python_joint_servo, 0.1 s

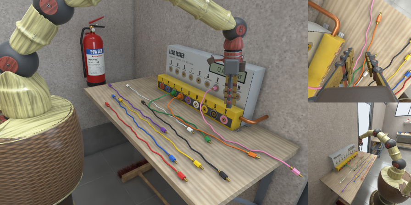R joints 41 40 16 61 -4 57 32, 605 -522 172, 4 -12 -99, -95 -32 0, 30. Torso joints 252. Base. Camera -184 -795 527, 69 58 -43, 66 -75 4
arm.servo_j([0.717, 0.695, 0.276, 1.056, -0.072, 1.003, 0.562])
arm.gripper.move(0.030)
torso.move(0.252)
base.move(0.000, 0.000, 0.000)

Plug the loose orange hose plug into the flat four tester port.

arm.servo_j([0.771, 0.782, 0.259, 0.979, -0.089, 1.007, 0.638])
